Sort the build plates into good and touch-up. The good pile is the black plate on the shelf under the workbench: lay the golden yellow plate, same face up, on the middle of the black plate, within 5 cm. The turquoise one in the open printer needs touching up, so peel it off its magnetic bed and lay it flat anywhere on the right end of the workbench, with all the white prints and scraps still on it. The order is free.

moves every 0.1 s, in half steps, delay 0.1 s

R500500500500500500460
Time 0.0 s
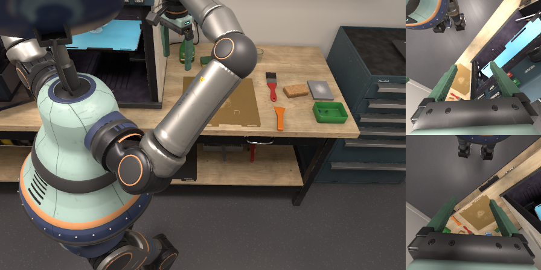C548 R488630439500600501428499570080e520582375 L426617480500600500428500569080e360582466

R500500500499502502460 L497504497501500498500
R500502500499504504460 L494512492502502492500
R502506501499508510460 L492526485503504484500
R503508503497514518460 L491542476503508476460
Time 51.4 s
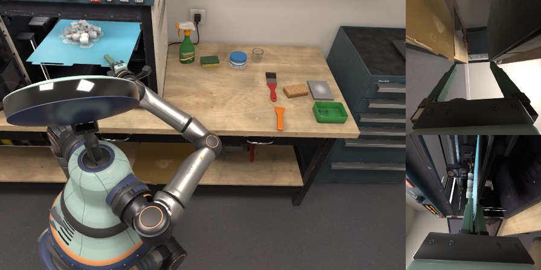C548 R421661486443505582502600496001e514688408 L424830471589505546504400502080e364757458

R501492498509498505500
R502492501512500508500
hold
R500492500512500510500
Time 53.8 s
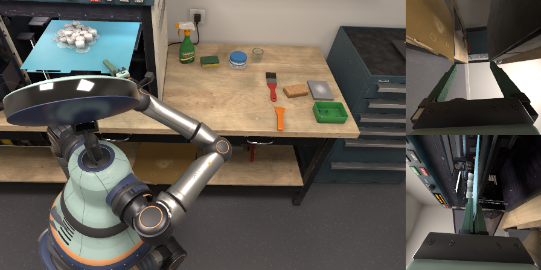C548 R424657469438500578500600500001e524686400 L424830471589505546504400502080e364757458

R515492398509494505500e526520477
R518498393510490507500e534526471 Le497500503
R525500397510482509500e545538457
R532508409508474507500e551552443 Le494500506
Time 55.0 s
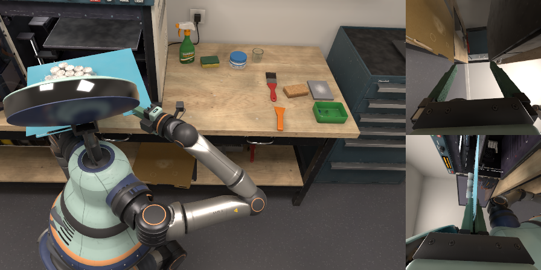C548 R451658423417502556503600501001e548706361 L424830470589505546504400502080e363758459

R610524515507522513500e499566422
R606528522507518512500e490564436 Le509496492
R607542527505514512500e480572448
R604536522507510512500e478562458 Le508494488
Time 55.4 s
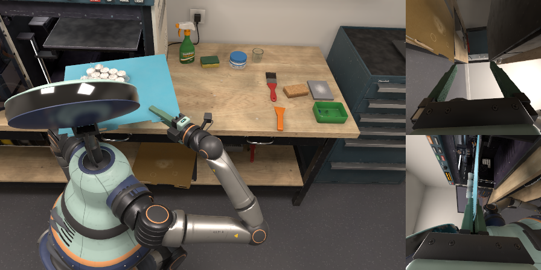C548 R474665426425501566502600501001e548719345 L424830471589505546504400503080e363757459

R599546518505508512500e472560468
R600540514e475552473 Le506498494
R597546511507504511500e474546482
R598544507e475540486
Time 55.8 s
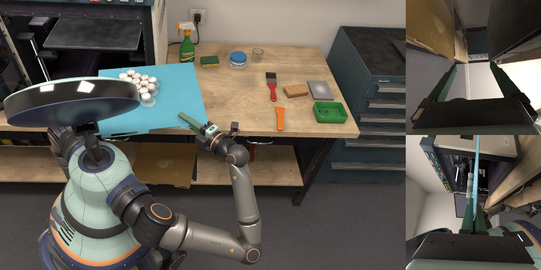C548 R496675429428500569501600500001e543728338 L424830470589505546504400503080e363757458

R596554502e478536491
R595552498e480530498
R594552495e482528503
R591554497e488522507
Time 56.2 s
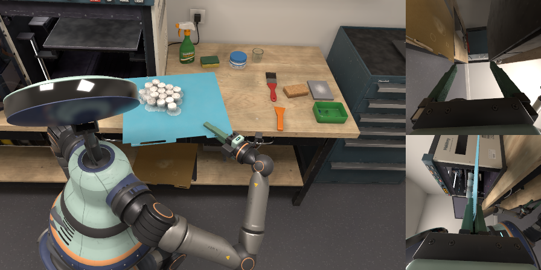C548 R514686429429501570501600500001e541733336 L424830471589505546504400502080e364757458

R589558498e488522511
R585560501e492518519
R582564511507504511500e492518525
R576566525509508511500e494518532
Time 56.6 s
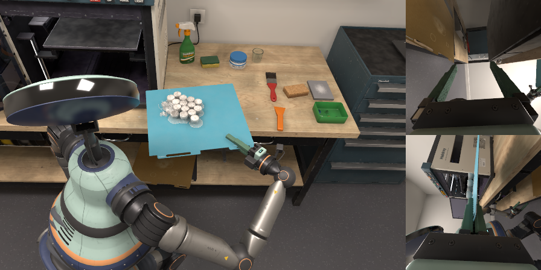C548 R536701429429501570501600500001e540735338 L424830471589505546504400502080e364757458

R562566550509510511500e494518546
R545564570508512509500e492520560
R525558583508510509500e488518565
R512556590508510509500e488516567
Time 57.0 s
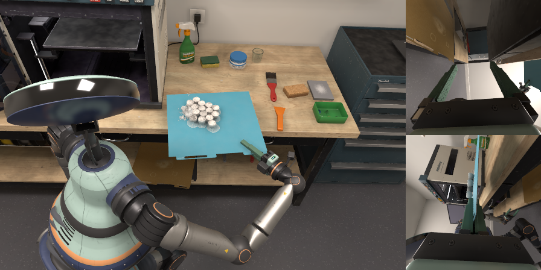C548 R549717440435501576501600500001e539737348 L424830470589505546504400503080e364757458

R504552595508508509500e483512574
R501544592508508509500e483506576
R499536585510506509500e481500574
R499530573510506509500e482498564
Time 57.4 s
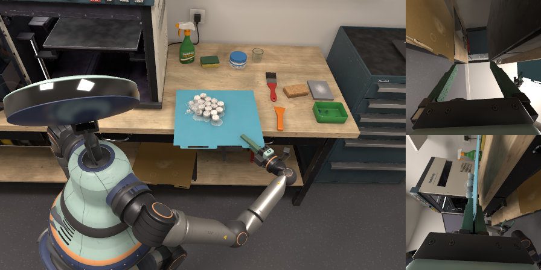C548 R551729460440500580501600500001e536737363 L424830471589505546505400503080e364757458

R497522558508506509500e484498552
R497514545508504507500e485496541
R497506530508502507500e489496530
R497500518e490498520
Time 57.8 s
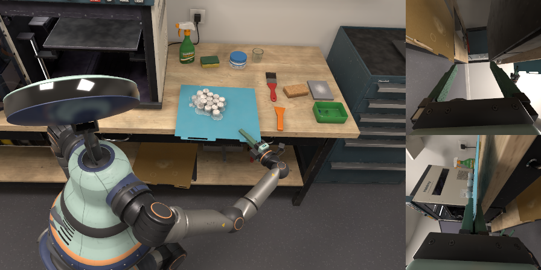C548 R551735472444500583500600500001e534735371 L424830470589505546504400503080e364757458

Re492500512
Re492504506
Re493506502
Re495504503
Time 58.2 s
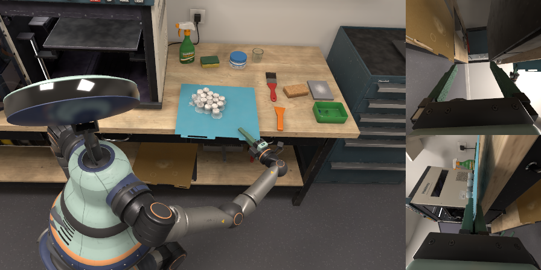C548 R551736473444500583499600500001e534735372 L424830471589505546504400503080e364757458

Re493504502
Re493506502
Re493506504
Re493504502
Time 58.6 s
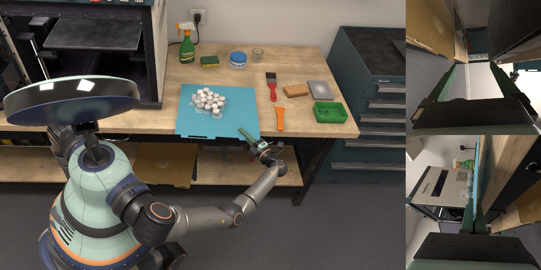C548 R551736473444500583499600500001e534735372 L424830470589505546504400503080e364757458

Re493504502
R498492499e495504503
Re494504505
R498492499509500505500e491506501
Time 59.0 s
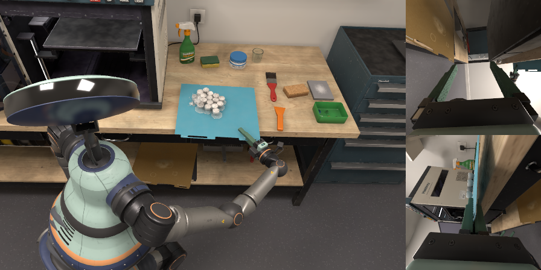C548 R550736473444500583499600500001e534735372 L424830471589505546504400502080e364757458

R498494499e493506504
R498500499e492506506
R498506499508500507500e492508506
R499512498e491508508
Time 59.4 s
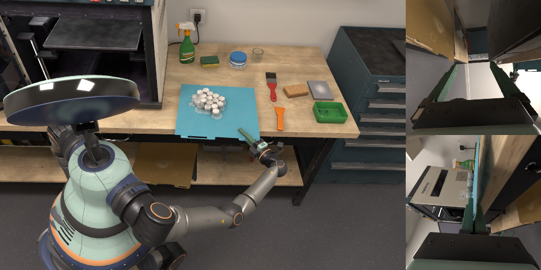C548 R550737473444500583500600500001e534735373 L424830470589505546504400503080e364757458

R501516498e488506505
R498514499e490506505
R498508499508500507500e490504505
R498504499502500501540e492506506
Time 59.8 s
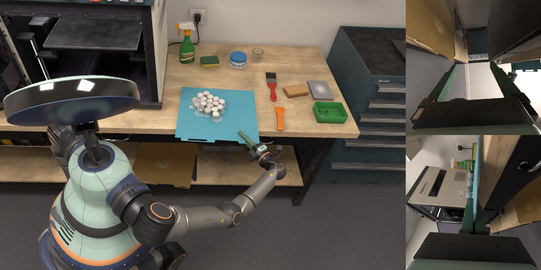C548 R551742473444500583500600500001e533736373 L424830470589505546504400503080e364757458

R500498500502500501540e493502504
R498504499501500503540
R498506499501500502540
R499504498499500502540
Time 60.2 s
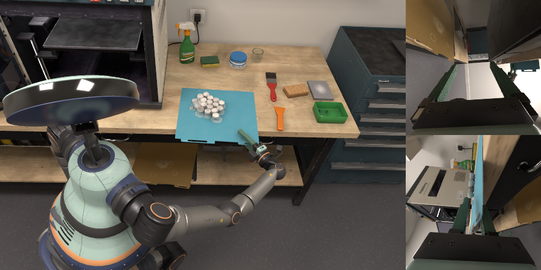C548 R551741474444500583500600500027e533736374 L424830471589505546504400502080e364757458

R501502498500500500540
R500502500500500500535
R500502500
R500500500
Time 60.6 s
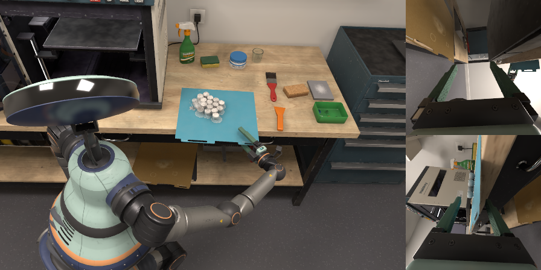C548 R550742473444499583499600500068e533736374 L424830470589505546504400502080e364757458

hold
hold
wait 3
R499500496
R500500481
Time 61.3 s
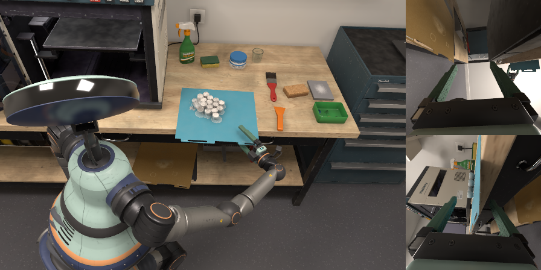C548 R550742473444499583499600500080e533736374 L424830470589505546504400502080e364757458

R499500464
R496500446
R497500436
R495498434
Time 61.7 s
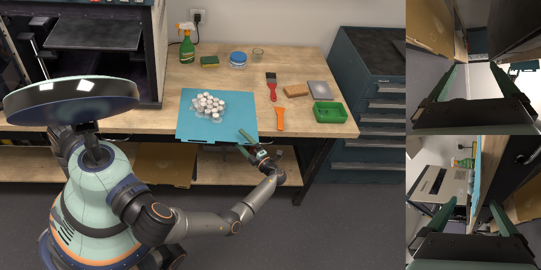C548 R550742464444499583499600500080e533743362 L424830471589505546504400502080e364757458

R494492439498502499500
R493474456495504496500
R489452474492508493500
R486438491490512493500
